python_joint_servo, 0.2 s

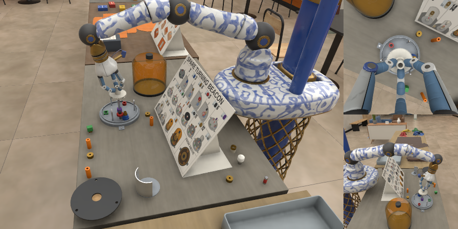R joints 12 69 22 43 -27 89 -82, 628 -75 144, -28 -11 -95, 4 99 -13, 15, tips 0 -17 146, 13 8 146, -12 7 146. Torso joints 582. Base. Camera 635 894 722, -20 -77 -60, -97 23 4
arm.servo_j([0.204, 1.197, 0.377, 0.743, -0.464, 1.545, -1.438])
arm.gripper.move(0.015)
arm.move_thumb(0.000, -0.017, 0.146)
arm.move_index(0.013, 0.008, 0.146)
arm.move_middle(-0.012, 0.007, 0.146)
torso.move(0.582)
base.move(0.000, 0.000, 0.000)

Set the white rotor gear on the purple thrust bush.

arm.servo_j([0.204, 1.200, 0.376, 0.744, -0.465, 1.541, -1.437])
arm.gripper.move(0.000)
arm.move_thumb(-0.001, -0.009, 0.142)
arm.move_index(0.009, 0.004, 0.144)
arm.move_middle(-0.005, 0.000, 0.141)
